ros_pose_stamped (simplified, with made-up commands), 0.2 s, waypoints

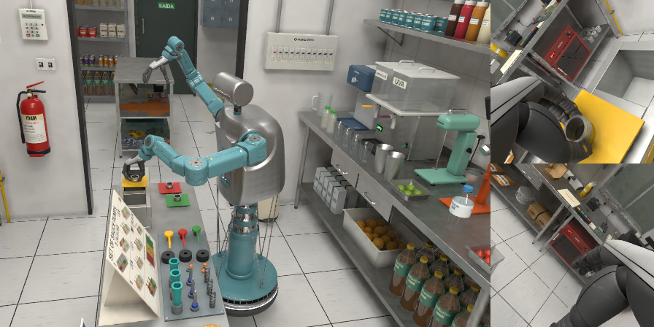R 403 -408 487, 0 0 -100, 100 0 0, 96, tips 15 -12 123, 21 106 124, 4 106 125. L 577 20 148, 0 0 -100, -88 47 0, 28, tips 15 -24 124, 25 -68 125, 6 -67 125. Base. Camera 731 1739 1039, -34 -84 -42, -94 34 8
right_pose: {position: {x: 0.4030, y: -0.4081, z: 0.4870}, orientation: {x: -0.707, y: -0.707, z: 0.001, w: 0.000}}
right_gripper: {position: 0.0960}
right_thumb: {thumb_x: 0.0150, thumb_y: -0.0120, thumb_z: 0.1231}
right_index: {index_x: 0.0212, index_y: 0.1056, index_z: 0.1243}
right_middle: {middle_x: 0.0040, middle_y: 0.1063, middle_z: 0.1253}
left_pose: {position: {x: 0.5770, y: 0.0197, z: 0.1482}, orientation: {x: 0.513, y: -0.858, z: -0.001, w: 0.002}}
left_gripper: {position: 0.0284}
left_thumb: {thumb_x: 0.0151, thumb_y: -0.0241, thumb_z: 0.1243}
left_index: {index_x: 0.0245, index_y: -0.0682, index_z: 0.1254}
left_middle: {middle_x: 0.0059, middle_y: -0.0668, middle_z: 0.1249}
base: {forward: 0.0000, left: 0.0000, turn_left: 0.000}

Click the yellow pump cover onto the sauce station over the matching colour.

right_pose: {position: {x: 0.4029, y: -0.4084, z: 0.4867}, orientation: {x: -0.707, y: -0.707, z: 0.001, w: 0.001}}
left_pose: {position: {x: 0.5766, y: 0.0204, z: 0.1472}, orientation: {x: 0.513, y: -0.858, z: 0.003, w: 0.002}}
left_gripper: {position: 0.0137}
left_thumb: {thumb_x: 0.0181, thumb_y: -0.0498, thumb_z: 0.1163}
left_index: {index_x: 0.0224, index_y: -0.0545, index_z: 0.1215}
left_middle: {middle_x: 0.0055, middle_y: -0.0552, middle_z: 0.1209}
base: {forward: -0.0001, left: 0.0001, turn_left: 0.000}
